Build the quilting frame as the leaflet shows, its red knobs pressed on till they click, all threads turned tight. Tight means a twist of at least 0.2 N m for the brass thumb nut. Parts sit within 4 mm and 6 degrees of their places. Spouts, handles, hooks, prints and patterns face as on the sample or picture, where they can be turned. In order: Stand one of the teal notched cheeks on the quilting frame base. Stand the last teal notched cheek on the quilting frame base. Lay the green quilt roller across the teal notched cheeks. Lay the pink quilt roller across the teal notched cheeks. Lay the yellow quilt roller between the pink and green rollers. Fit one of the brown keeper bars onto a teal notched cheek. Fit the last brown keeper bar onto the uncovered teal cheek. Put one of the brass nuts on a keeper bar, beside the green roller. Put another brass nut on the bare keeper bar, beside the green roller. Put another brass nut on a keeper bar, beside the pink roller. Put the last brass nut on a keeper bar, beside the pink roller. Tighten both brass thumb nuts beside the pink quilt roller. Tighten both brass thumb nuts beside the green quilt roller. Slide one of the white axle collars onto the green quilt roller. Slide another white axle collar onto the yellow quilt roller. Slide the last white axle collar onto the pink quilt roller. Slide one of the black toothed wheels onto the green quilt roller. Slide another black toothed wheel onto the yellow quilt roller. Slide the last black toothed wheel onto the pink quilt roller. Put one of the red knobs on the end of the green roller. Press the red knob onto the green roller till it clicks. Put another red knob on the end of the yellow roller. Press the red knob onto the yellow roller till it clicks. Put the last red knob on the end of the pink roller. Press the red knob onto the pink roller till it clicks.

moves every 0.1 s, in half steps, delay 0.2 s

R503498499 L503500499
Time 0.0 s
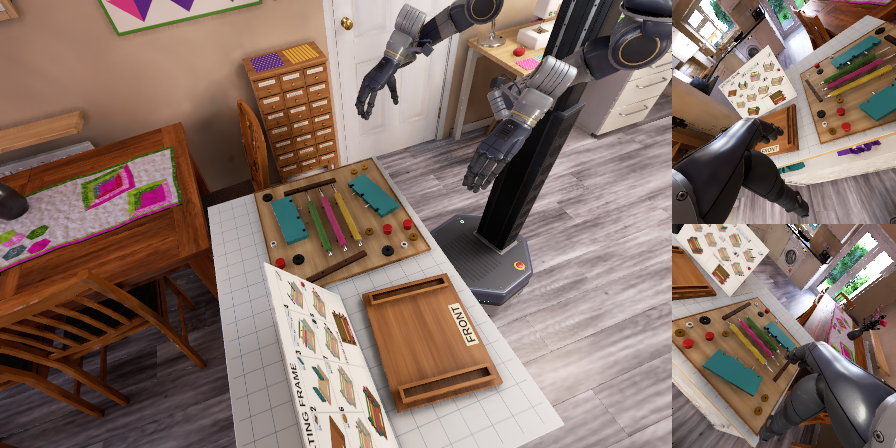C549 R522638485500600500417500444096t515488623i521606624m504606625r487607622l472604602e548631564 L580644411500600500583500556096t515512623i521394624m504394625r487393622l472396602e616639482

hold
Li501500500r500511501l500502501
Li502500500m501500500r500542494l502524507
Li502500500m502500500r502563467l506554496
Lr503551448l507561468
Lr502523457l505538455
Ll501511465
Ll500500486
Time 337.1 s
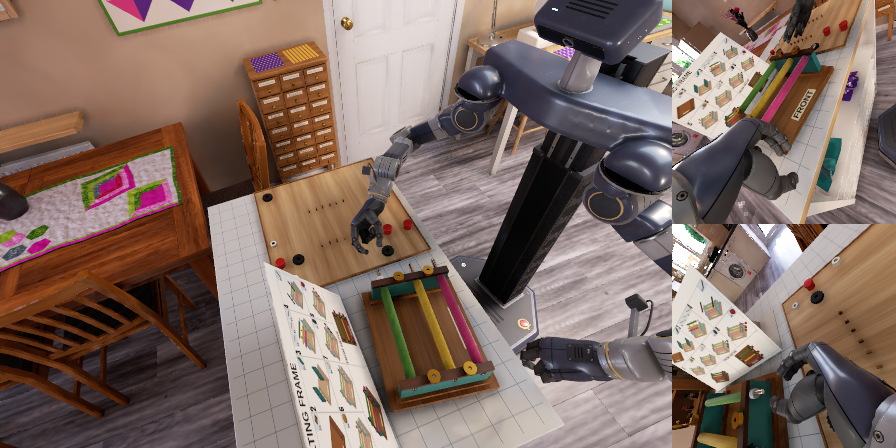C549 R507684390522529407413548494031t515524624i523570626m506570625r490540566l478539559e545685508 L592686308500600500594500465032t515477624i524430625m506430625r490460566l479461559e680666322

R469482505530488517500
R466484501531488515500
R461488499532490516500
R458490495532490518500e455432469
R456490494530488517500
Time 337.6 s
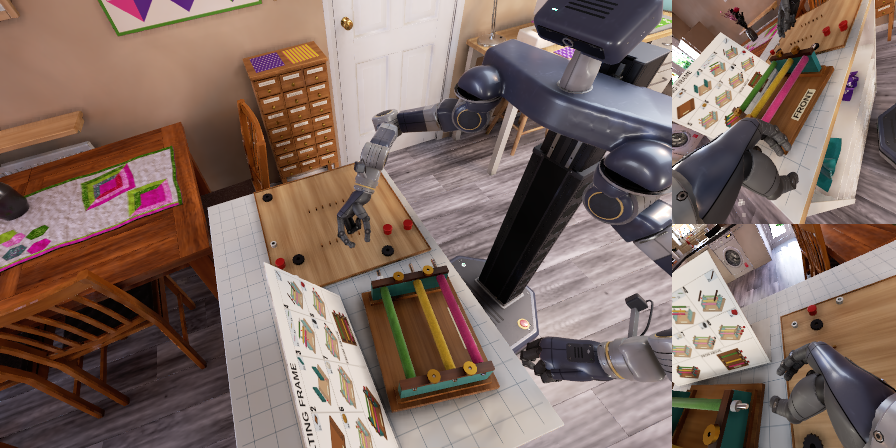C549 R497681393525561425406534497031t515524624i523570626m506570625r490540566l478539559e526662504 L592686308500600500594500465032t515477624i524430625m506430625r490460566l479461559e680666322

R453492492531488515500
R450494489532490516500
R446498487532490518500
R445500485530490517500e477452447
R442502483530490517500
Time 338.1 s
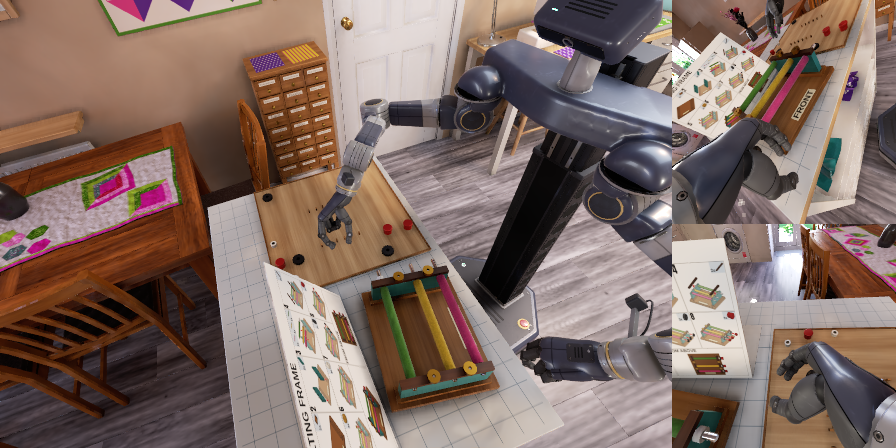C549 R485680391521582447403522495031t515524624i523570626m506570625r490540566l478539559e518649495 L592686308500600500594500465032t515477624i524430625m506430625r490460566l479461559e680666322

R438506481532490518500
R436510480532490518500
R434514477532488518500
R431522473530488517500e495484413
R431530473528490516500e503490412
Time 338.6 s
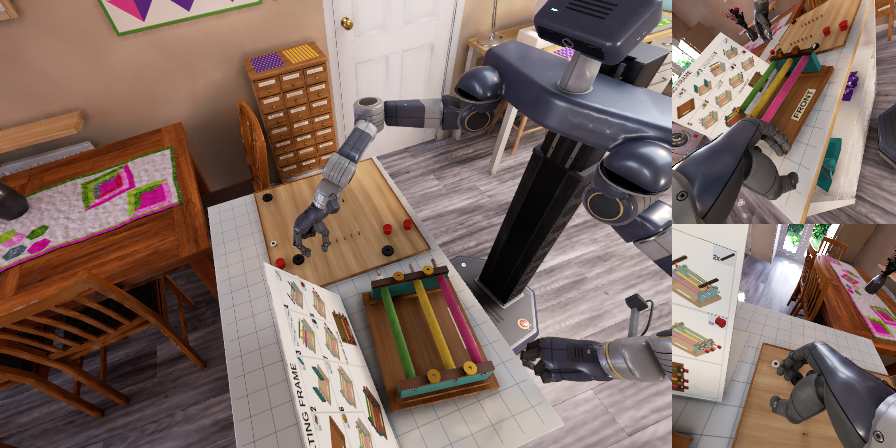C549 R466682386510597478401508489031t515524624i523570626m506570625r490540566l478539559e513638473 L592686308500600500594500465032t515477624i524430625m506430625r490460566l479461559e680666322

R443538479523494513500
R462546486515496510500
R480542495
R495528502501500503500
R501514503499500502500
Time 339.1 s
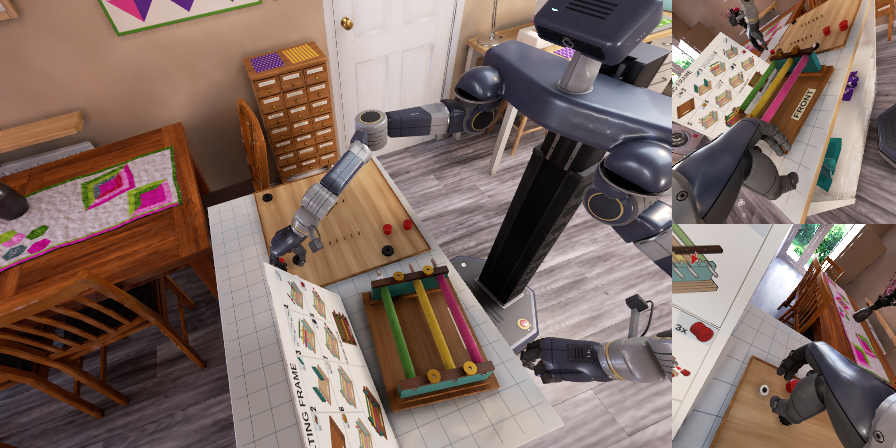C549 R451691381501600500402501482031t515524624i523570626m506570625r490540566l478539559e514638457 L592686308500600500594500465032t515477624i524430625m506430625r490460566l479461559e680666322

hold
R501500503
hold
R503500504
R503506504
R503514504
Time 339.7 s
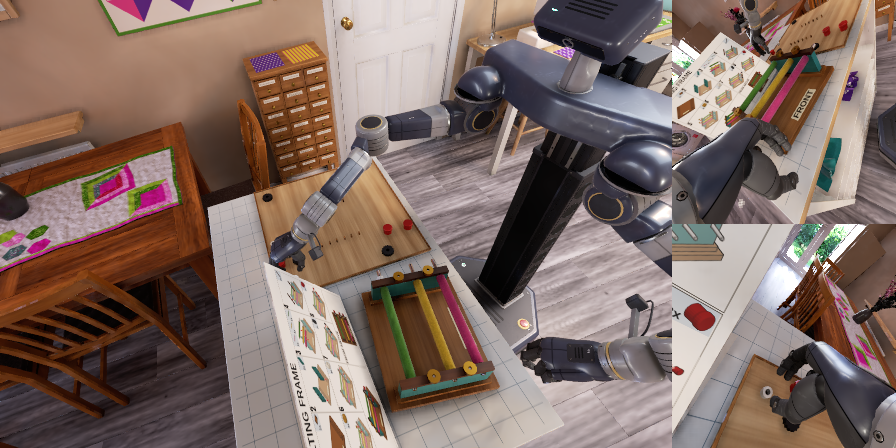C549 R450695381500600500402500482031t515524624i523570626m506570625r490540566l478539559e514641456 L592686308500600500594500465032t515477624i524430625m506430625r490460566l479461559e680666322

R502524505
R502532505
R501534503
R501530503t500504500i500494500m500495500
R501524503t500512500i500487500m500488500
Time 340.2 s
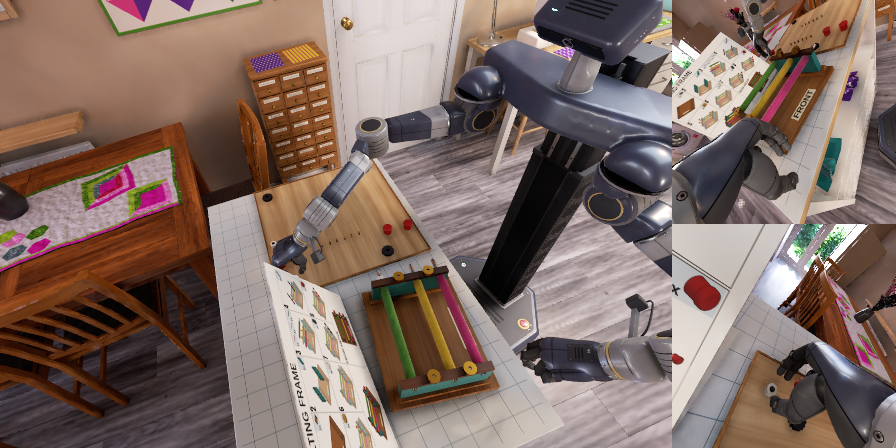C549 R450701381500600500402500482031t515524624i523570626m506570625r490540566l478539559e514643456 L592686308500600500594500465032t515477624i524430625m506430625r490460566l479461559e680666322

R501516503t500512500m500488500
R504508502t500507500m500494499
Rt500502499i500496499
Rt501510496i499492497m500496497r500500498l501500499
Rt502518493i498488495m499492496r500500497l501500497
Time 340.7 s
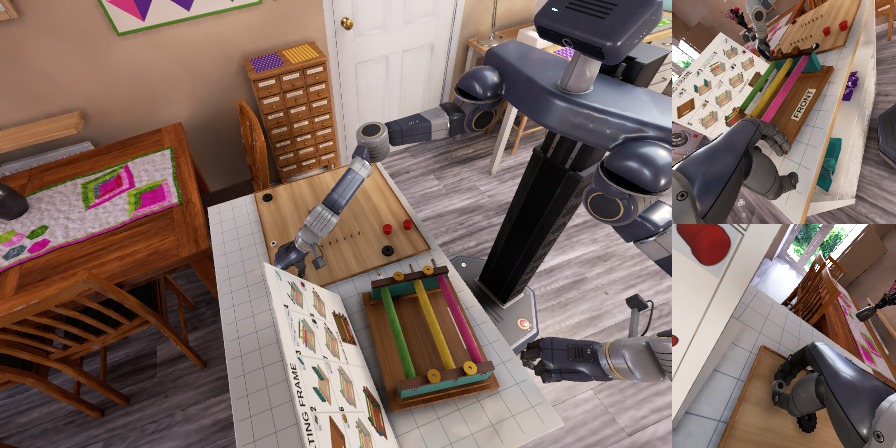C549 R450706381500600500402500482013t515532625i524560627m506559626r490540566l478539559e515646455 L592686308500600500594500465032t515477624i524430625m506430625r490460566l479461559e680666322

Rt503520492i498488495m499492496r500500497 L501498503
Rt503520493i498488496m499491497r500500497l501500497
Ri497488496r500500497
Rr500500497l500500498
R502500501i497487495r500500497l500500498
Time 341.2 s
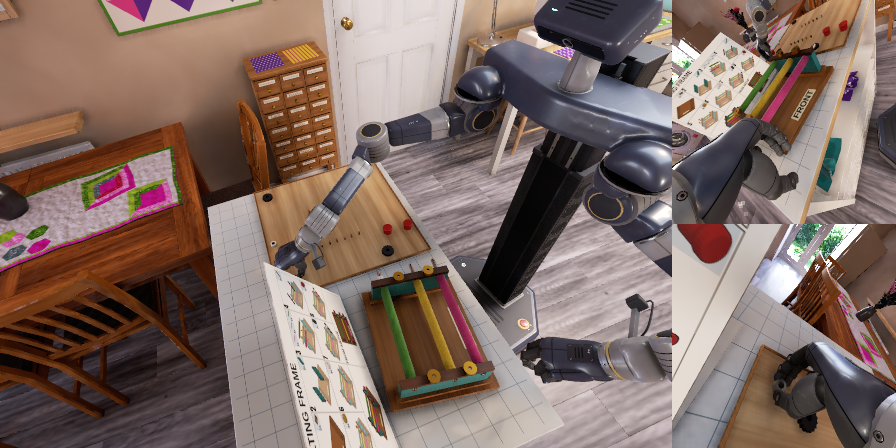C549 R450706381500600500402500482010t515534623i525559626m506558624r490540562l479539556e515647456 L592686308500600500594500465032t515477624i524430625m506430625r490460566l479461559e680666322

R501492503
R503480504r500501498l500501498e498486499
R506462505498502499500t503513496i498490497m501496498r500501498e496474505
R514450507495504496500
R528452511488508488500r499501499l500501499
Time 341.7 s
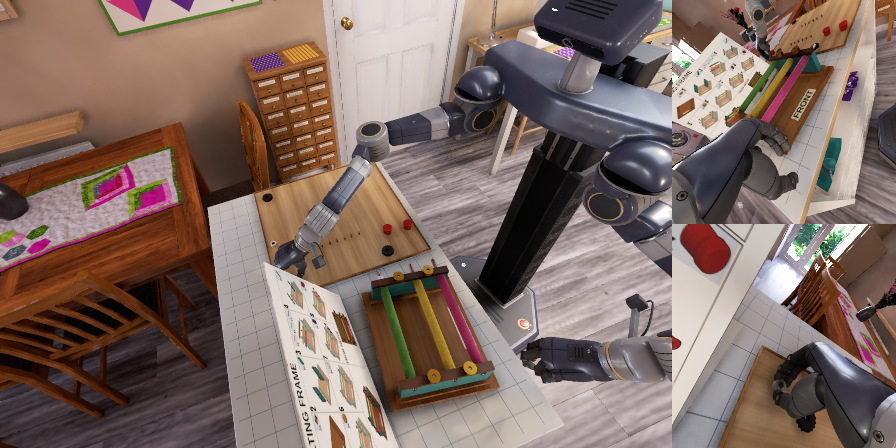C549 R450704381500600500402500482010t515533624i524558626m505557625r491540558l479540553e514643456 L592686308500600500594500465032t515477624i524430625m506430625r490460566l479461559e680666322

R541462516480514481500r499501499
R551474518477516478500t502515496i497489496m499495498l500501499
R551482518476518477500t502517494i497488495m499494497r500501499
R552488516476518477500t503519494i497487495m499493497r500502499
R552492516477516478500t503520493e502516546
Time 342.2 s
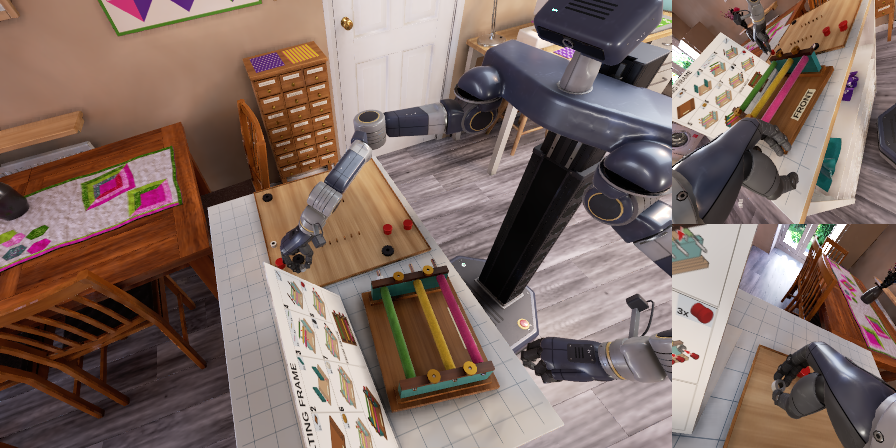C549 R461693383513598484401512492010t515533624i524559626m506558625r490541557l478541551e513642468 L592686308500600500594500465032t515477624i524430625m506430625r490460566l479461559e680666322

R551494518477516478500t503518494i497488495e504516546
R551496518476516477500t503520493i497487495m500493497e506518547
R550496516476518477500t503517494i498488495m500494497e509528545
R550496516477518478500t503513495i498490496m501496498e512530544
R552498516477516478500
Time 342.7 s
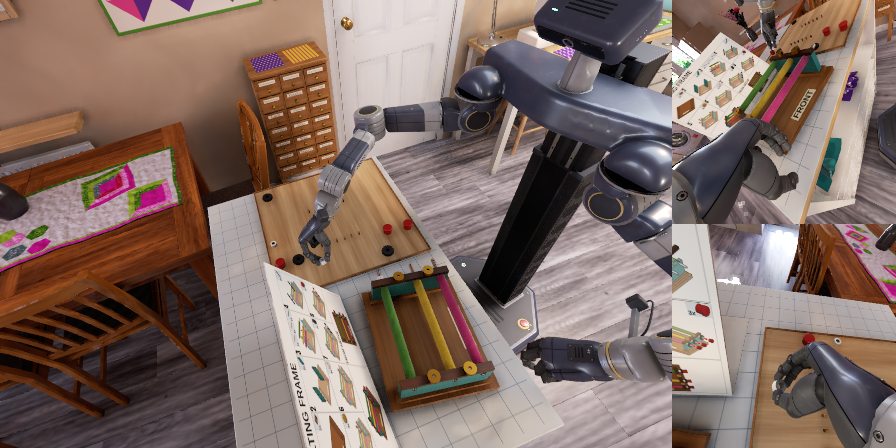C549 R475691387528587459405532503010t515533624i524559626m506557625r490543556l478542551e515648482 L592686308500600500594501465032t515477624i524430625m506430625r490460566l479461559e680666322

R550498516477516478500t503515495i497490496
R550500516476516477500t502514496
R553500515476516477500
R553500515477516478500
R551502514477516478500e531542537
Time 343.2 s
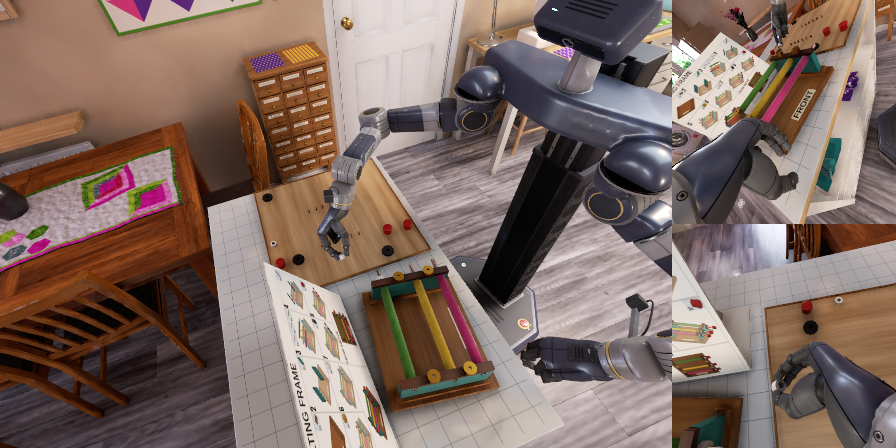C549 R489690390536568436415552509011t516532624i523559626m507558625r490543556l478542551e520659494 L592686308500600500594500465032t515477624i524430625m506430625r490460566l479461559e680666322

R552502512477516480500e535544537
R555502511477518478500e540548533
R555502511477518478500e546552529
R555504511477516478500e551554527
R556502509476516477500e555556524
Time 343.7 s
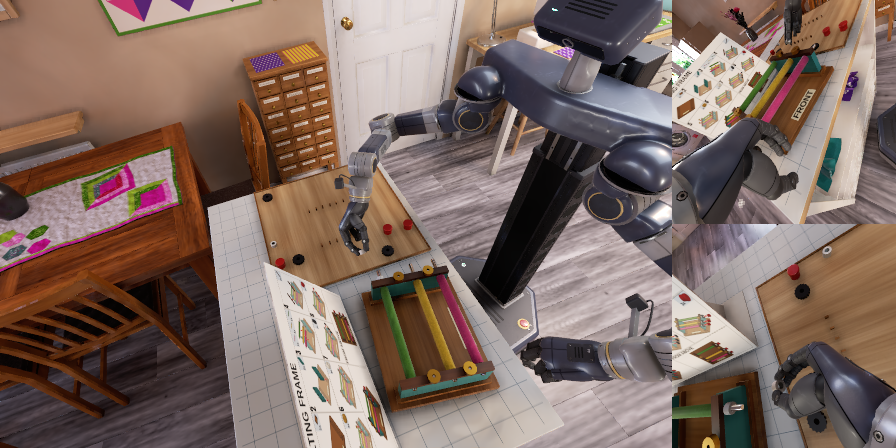C549 R502690392535547419428569509011t516532624i523559626m507558625r490543556l478542551e528669502 L592686308500600500594500465032t515477624i524430625m506430625r490460566l479461559e680666322

R556502507475516479500t502516495e561556521
R558504504477516480500t501514496m499497499
R560504500477516478500t502515495m499496498
R559502493477516478500t502515495
R557502483478514481500
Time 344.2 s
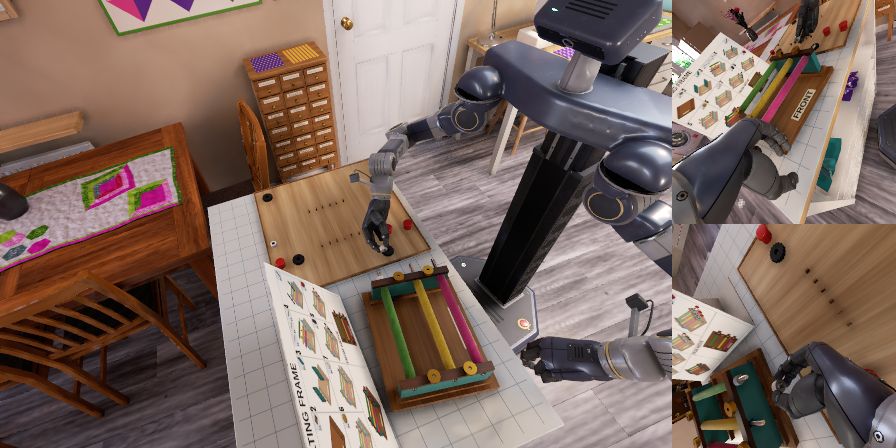C549 R517690393528520406445583502011t515533624i523559626m506558625r490543556l478542551e545685509 L592686308500600500594500465032t515477624i524430625m506430625r490460566l479461559e680666322

R546500469485510486500t502514496
R532500458493506492500m500496499
R518502462497502496500e488510470
R508500475e485502481
R503498488e491502491
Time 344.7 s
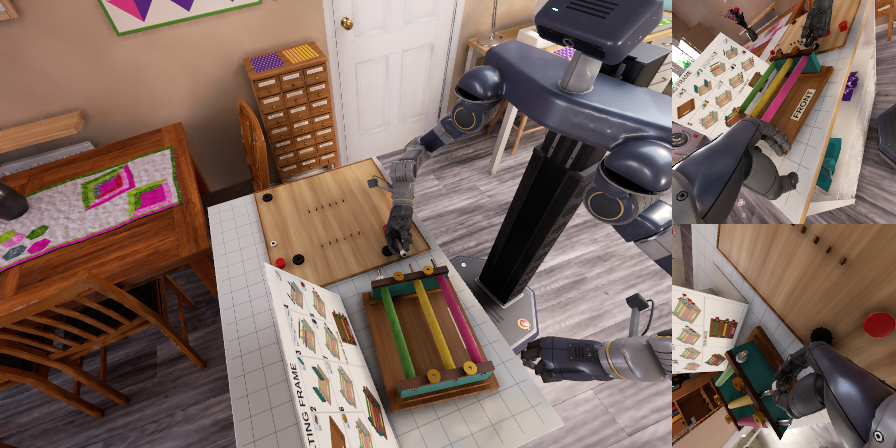C549 R530689386519501402458590493011t515533624i523559626m506558625r490543556l478542551e558697503 L592686308500600500594500465032t515477624i524430625m506430625r490460566l479461559e680666322

Re497500496
hold
hold
R504502502
R504502500502500501500
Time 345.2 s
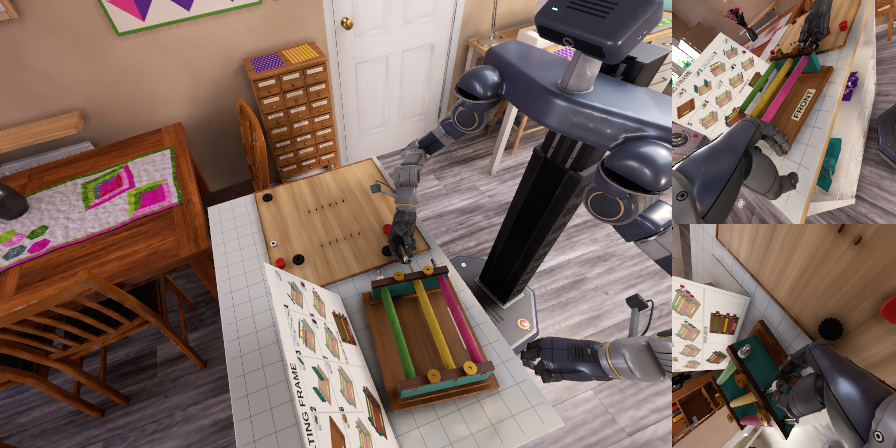C549 R531689382518500402458591493011t515533624i523559626m506558625r490543556l478542551e557698501 L592686308500600500594500465032t515477624i524430625m506430625r490460566l479461559e680666322

R504500495
R505500489
R505500485
R504498482
R505498476
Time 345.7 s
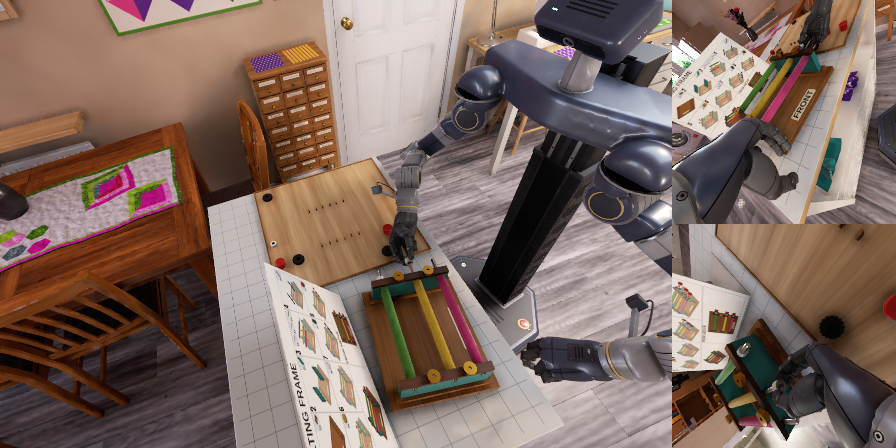C549 R532690380518501402458591494011t515533624i523559626m506558625r490543556l478542551e556698499 L592686308500600500594500465032t515477624i524430625m506430625r490460566l479461559e680666322

R505500471
R506500474e477498478
R506498483e481496484
R503498493e491498491
Re497498496
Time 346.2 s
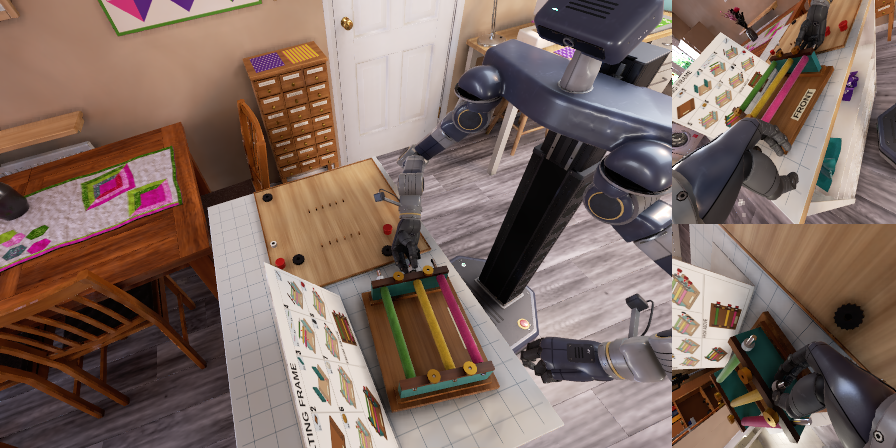C549 R533690373518501402458591493011t515533624i523559626m506558625r490543556l478542551e552698493 L592686308500600500594500465032t515477624i524430625m506430625r490460566l479461559e680666322

hold
hold
Rt501507498i499495498m500498499
Rt499500500i500499500m500499500
Rt500498500i500501500m500502500
Rt500498500i500503500m500503500
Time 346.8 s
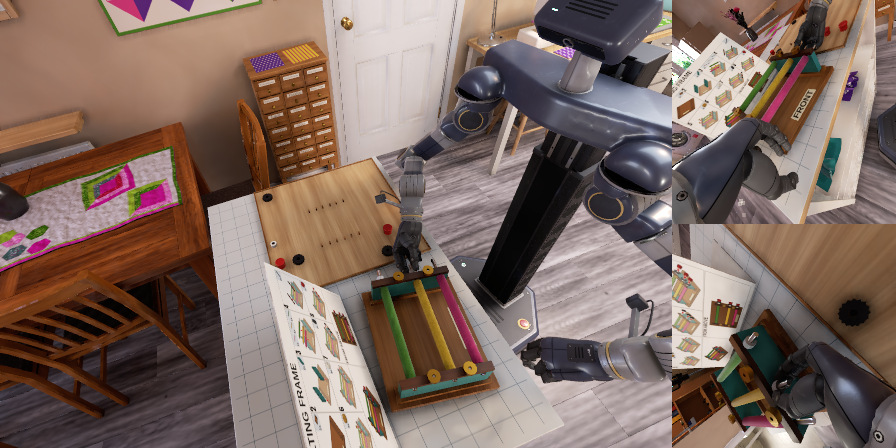C549 R533690372518501402458591494011t515532624i523559626m506558625r490543556l478542551e550698492 L592686308500600500594500465032t515477624i524430625m506430625r490460566l479461559e680666322

Rt500497500i500504500m500504500
Rt500495500i500507500m500508500r500499502l500499501
Rt500497500i500505500r500497503l501497503
Rr500499505l501498505
Rr500499503l500499503
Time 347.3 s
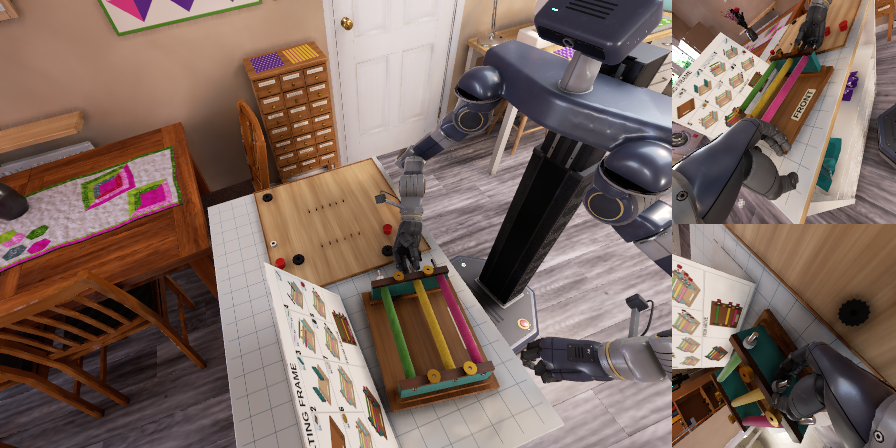C549 R533690372518501402458591494023t515527624i524566626m506564625r490542557l478541552e550698492 L592686308500600500594500465032t515477624i524430625m506430625r490460566l479461559e680666322

Rm501500500r500500502l500500502
Rr500500502l500501503
Rr500500502
Rr500500502l500500503
Rr500500502
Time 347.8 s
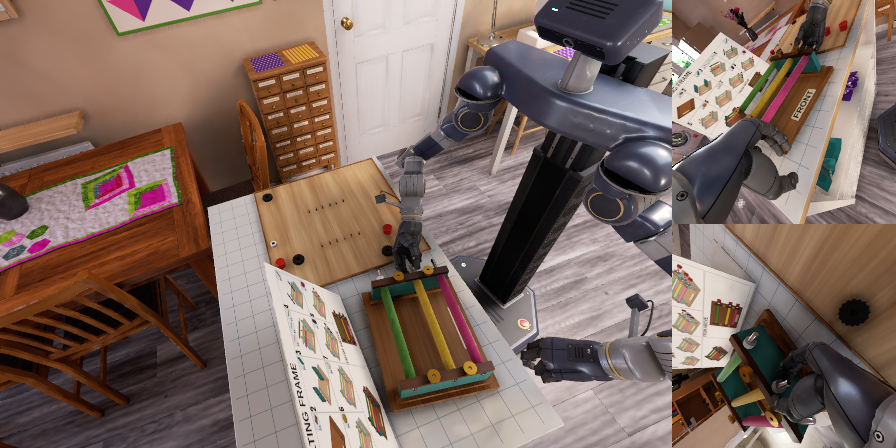C549 R533690372518501402458591494026t515526624i524567626m507567625r490541562l478540557e550698492 L592686308500600500594500465032t515477624i524430625m506430625r490460566l479461559e680666322

Rr500500502
R498498508r500500502l501500501
R498498519
R496500531r500499501
R494500544
R487492554504498502500t500497500i500503499m500503500
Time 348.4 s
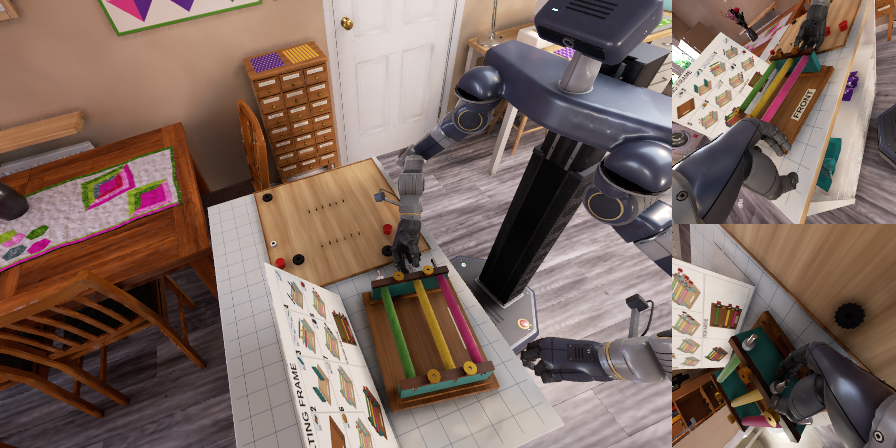C549 R533690375518501402458590494026t515526624i524567626m507567625r490541565l479539560e551698494 L592686308500600500594500465032t515477624i524430625m506430625r490460566l479461559e680666322

R477484560506496505500
R461476557514492509500i500502500e462454542
R443466548523488516500e424428532
R431460537528486520500e412416517
R425462530528484520500e419414507
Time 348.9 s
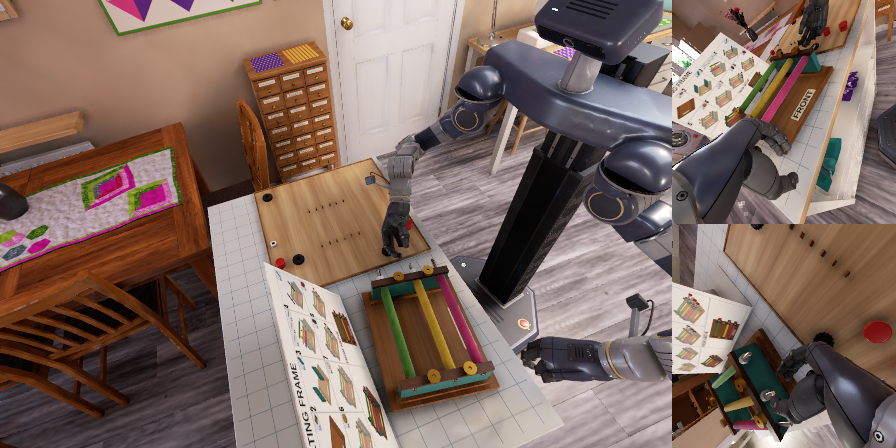C549 R526686389522511403453588499031t514524624i524570625m507570625r490540566l479539560e552693504 L592686308500600500594501465032t515477624i524430625m506430625r490460566l479461559e680666322

R424464528528484520500e429418499
R422468524528486520500e439420493
R421472521528486520500e447424490
R419474521528486520500e454428484
R416478522528486520500e461434479
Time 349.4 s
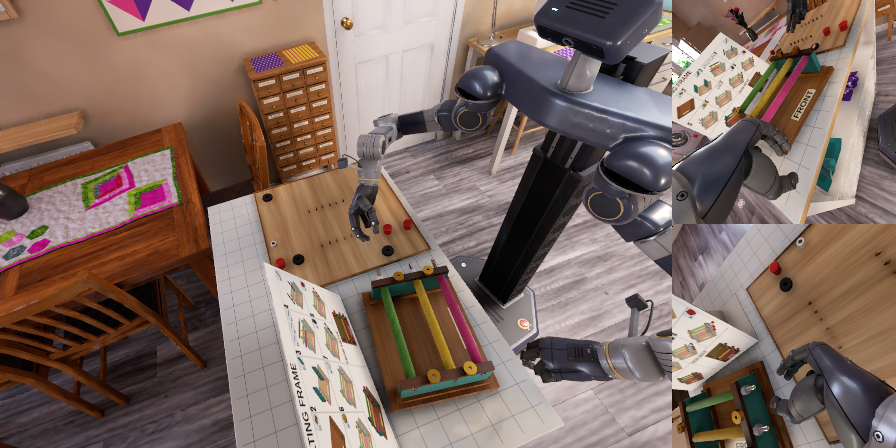C549 R505678397530541414436576514031t515524624i524570625m507570625r490540566l479539560e531670506 L592686308500600500594500465032t515477624i524430625m506430625r490460566l479461559e680666322

R416482522527486522500e468438475
R417486520528486520500e470442470
R418490518528486520500e473446465
R416492517527486522500e477448464
R416494517529486523500
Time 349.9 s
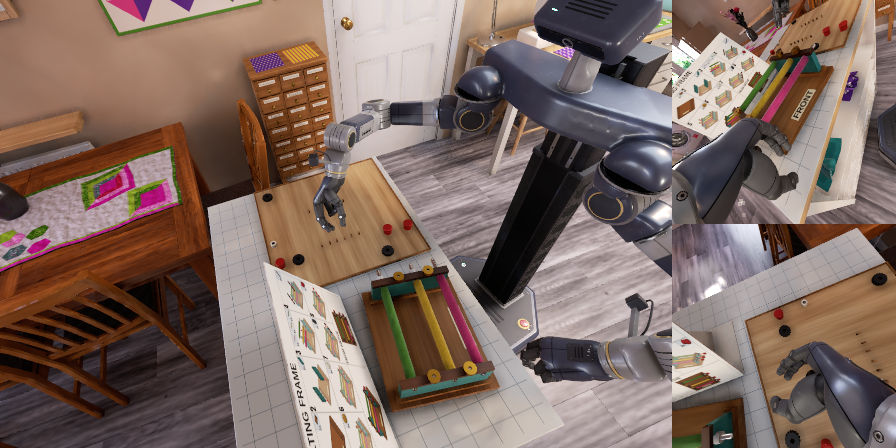C549 R479674403531570436420555522031t515524624i524570625m507570625r490540566l479539560e519649497 L592686308500600500594500465032t515477624i524430625m506430625r490460566l479461559e680666322

R418498518530486521500
R421502517528486520500
R421506515527486522500
R423510516527486522500
R424514514529486523500
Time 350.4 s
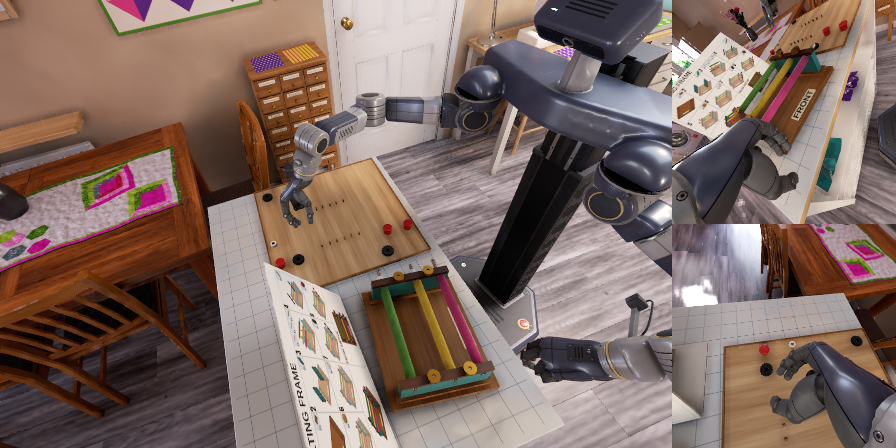C549 R458675408524588459409535522031t515524624i524570625m507570625r490540566l479539560e515640488 L592686308500600500594500465032t515477624i524430625m506430625r490460566l479461559e680666322

R427520513530486521500e494482448 Le498502499
R432526511530486521500
R437534511527486522500
R446546510523486520500
R461558508519488516500
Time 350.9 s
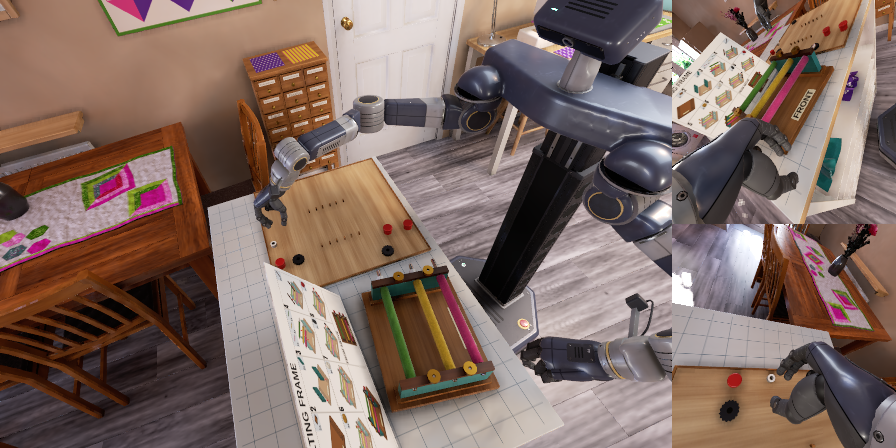C549 R437680412509599487402511514031t515524624i524570625m507570625r490540566l479539560e513635475 L592686308500600500594500465032t515477624i524430625m506430625r490460566l479461559e680666323

R479558506513494511500
R494544504506498505500
R501524503
hold
R502502501
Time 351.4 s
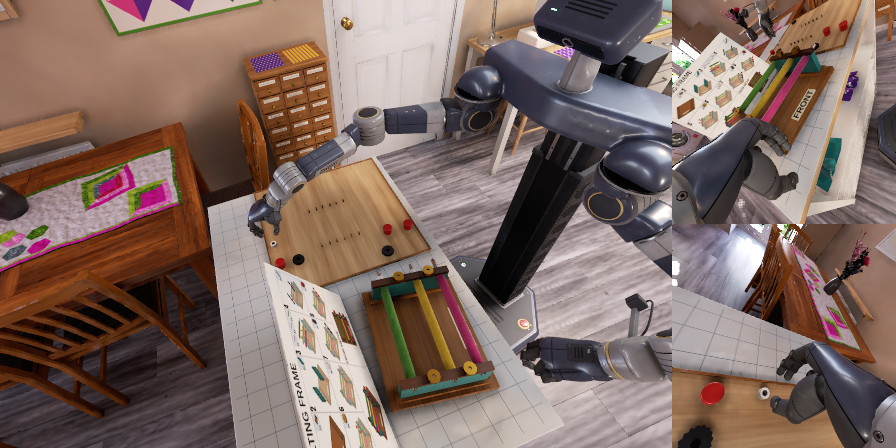C549 R429693414500600500400500508031t515524624i524570625m507570625r490540566l479539560e513641468 L592686308500600500594500465032t515477624i524430625m506430625r490460566l479461559e680666322

R502500501
hold
hold
R503506504
R503514504
R503524504
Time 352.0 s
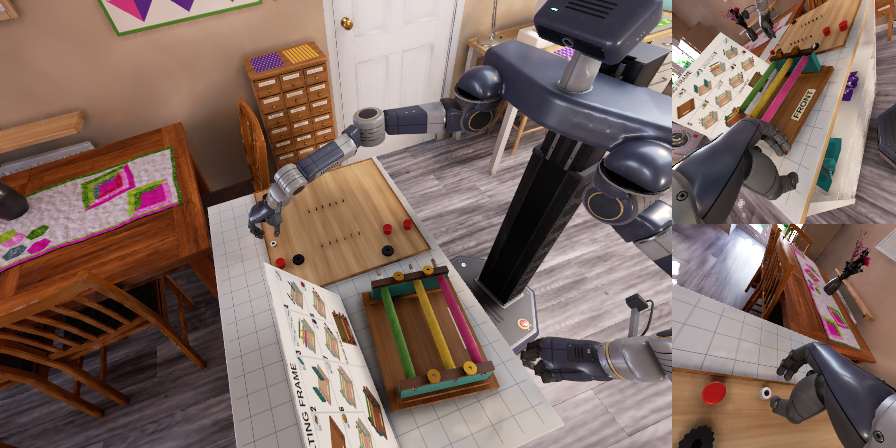C549 R429694414500600500400500508031t515524624i524570625m507570625r490540566l479539560e513641467 L592686308500600500594500465032t515477624i524430625m506430625r490460566l479461559e680666322

R503532504
R504534502
R504532502e504512497
R502524501e503506495
R503516504
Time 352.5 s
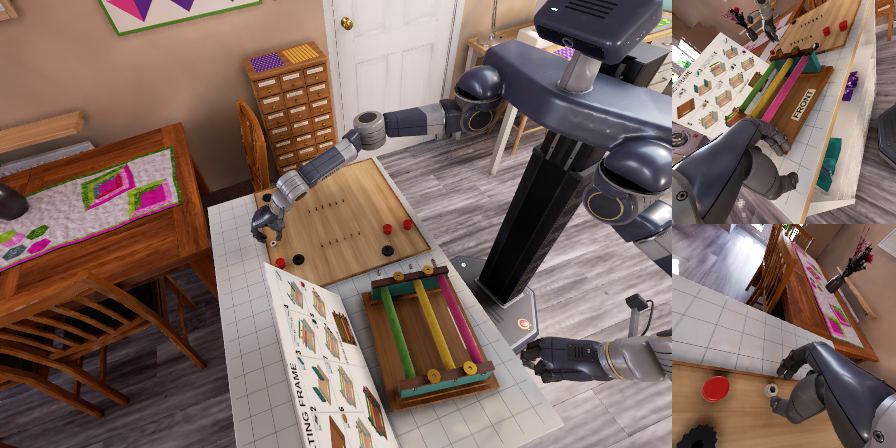C549 R429701414500600500400500508031t515524624i524570625m507570625r490540566l479539560e513645468 L592686308500600500594500465032t515477624i524430625m506430625r490460566l479461559e680666322

R509508504
R514502507
R516498508
R516498508t500504500i500496500m500496500
R511504505t500512500i500488500m500488500
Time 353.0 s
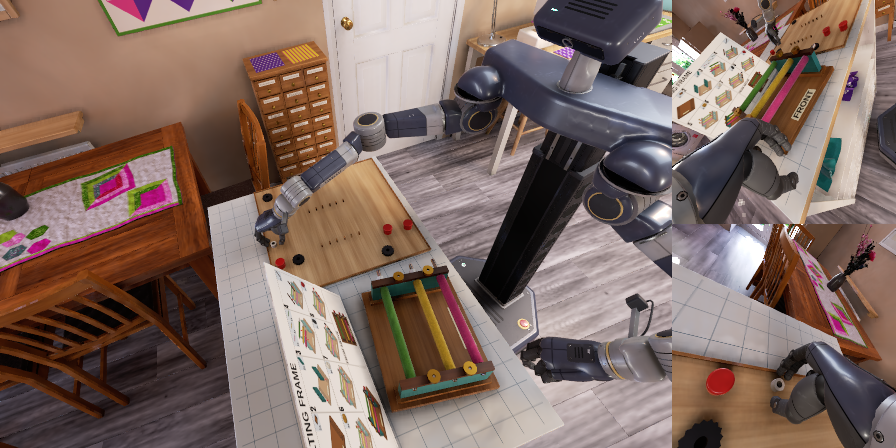C549 R431705415500600500400500508031t515524624i524570625m507570625r490540566l479539560e513646470 L592686308500600500594500465032t515477624i524430625m506430625r490460566l479461559e680666322

R505510503i500488500m500488500
Rt501502499i500498499m500499499
Rt502508497i499497498m499498498r500500499l500500499
Rt502516495i498493497m499495497r500500497l500500497
Rt502520494i498489497m499491497l501500497
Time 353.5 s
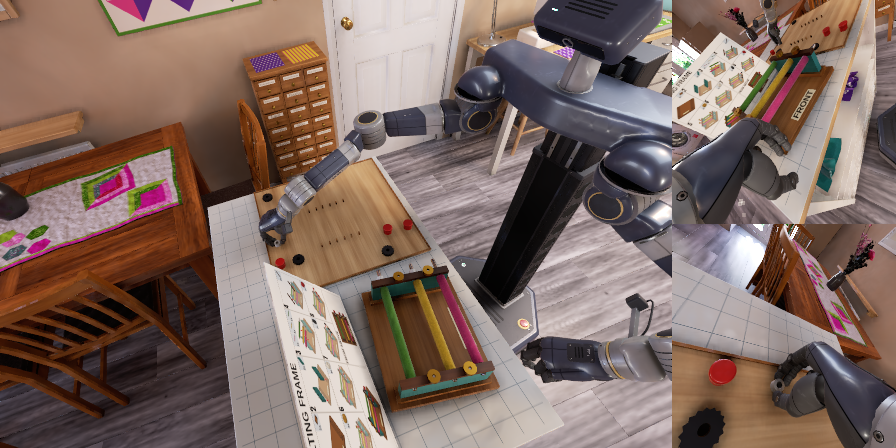C549 R433706416500600500400500508015t514531624i524562625m507561625r490540566l479539560e513647472 L592686308500600500594500465032t515477624i524430625m506430625r490460566l479461559e680666322

Rt502517494r500500497
Rt503517494i498486495r500500497l501501498
Ri498485495l500500498
Rr500500497l500500498
Rt503513496i498489497m500497499
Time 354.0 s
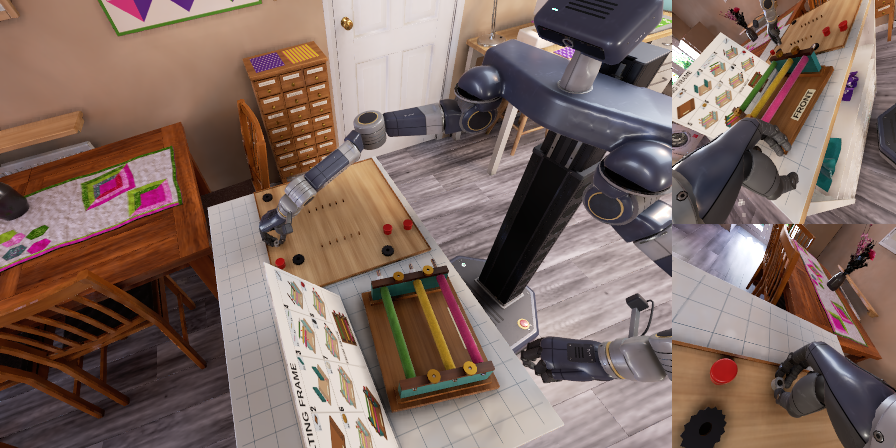C549 R433706416500600500400500508008t514536623i524562626m505556623r490540562l479540556e513647472 L592686308500600500594500465032t515477624i524430625m506430625r490460566l479461559e680666322

Rt501504499i499497499m500499500r500501500l500501500
Rt500499500i500501500m500501500r500500502l500500501
Rt500498500i500503500m500503500
Rt500498500i500504500m500504500
Rt500497500i500505500m500505500
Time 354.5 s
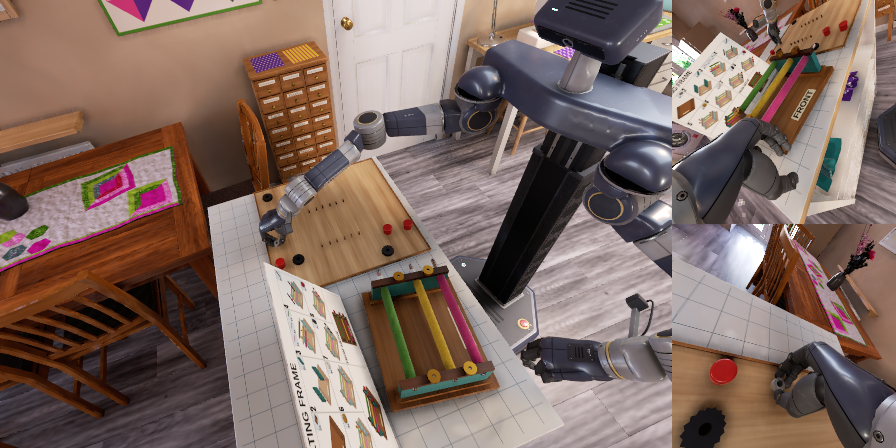C549 R433706416500600500400500508010t513534624i524562626m505556623r490540560l479540555e513647472 L592686308500600500594500465032t515477624i524430625m506430625r490460566l479461559e680666322

Rt501492500i500508500m500510501r500500502l500500502
Ri500509500r500500503
R501500503t501494501i500508500m501507502r500501503
Rr500500502l500500502
Rt501498501r500500502
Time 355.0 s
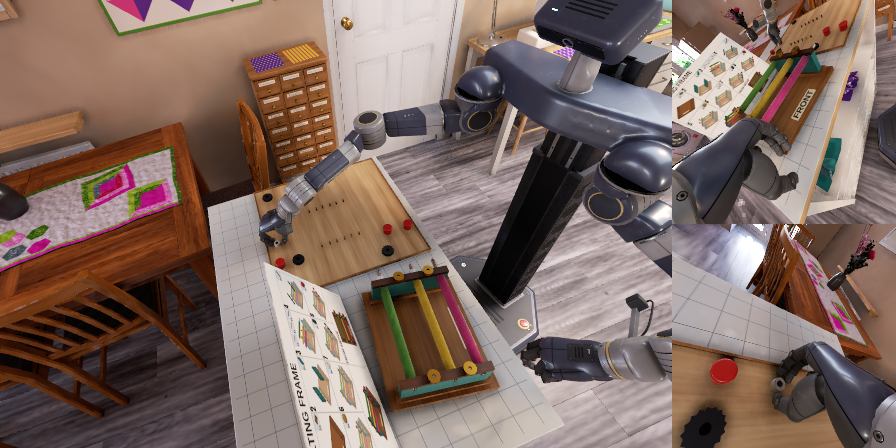C549 R433706415500600500400500508026t514527624i524569625m506566624r491540563l478540557e513647472 L592686308500600500594500465032t515477624i524430625m506430625r490460566l479461559e680666322

Ri500498500m500501500
Rt501498500i500496500l501500501
hold
Rt501497500
Rt501503500i500497500m500496500
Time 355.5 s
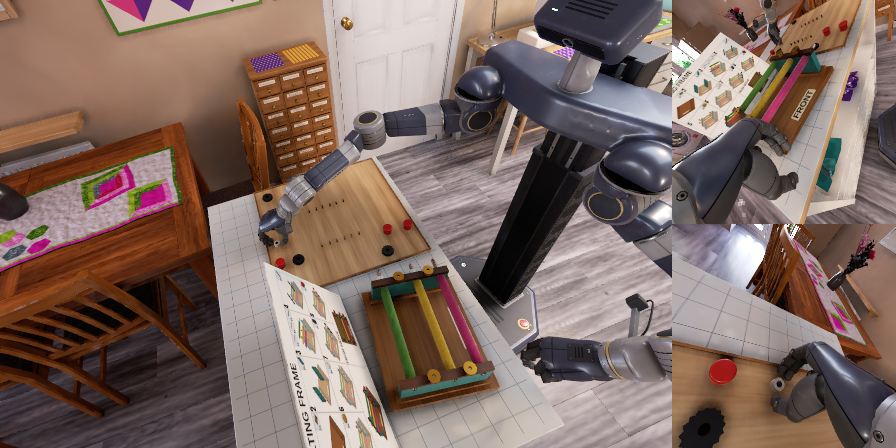C549 R433706416500600500400500508031t515525624i524571625m506570625r491540566l479539559e513647472 L592686308500600500594500465032t515477624i524430625m506430625r490460566l479461559e680666322

R501500498t500510500i500489500m500489500
R500500496m500489500
Rt500506500i500494500m500499500
Rt501508498i499498499m500497499r499501499l500500499
Rt503515495i499495498m500494497r500500497l500500497
Rt503520493i498491497m499490496
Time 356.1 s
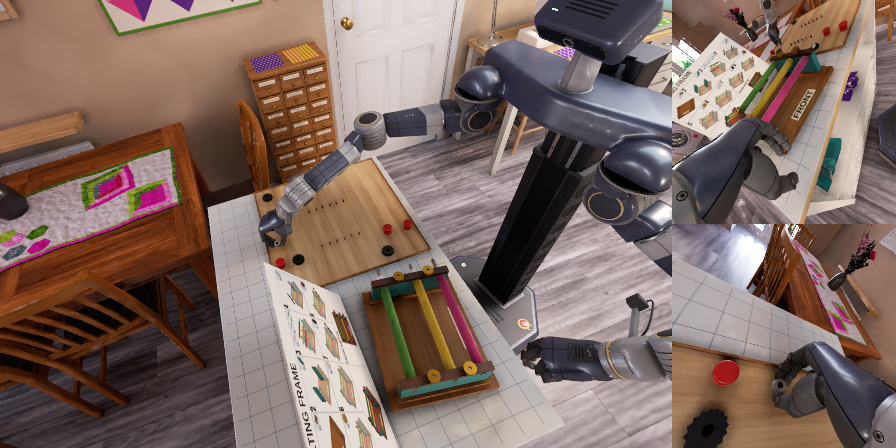C549 R433706415500600500400500508015t514531625i524561625m506561625r491540566l479539559e513647471 L592686308500600500594500465032t515477624i524430625m506430625r490460566l479461559e680666322

Rr500500497
Rt502516495i498490497r500500497l501500498
Rt502513496i499490497m500496499r500500497l501501498
Rt502511496i499491497m501498499r500500497l500501498
Rr500500497l500500498
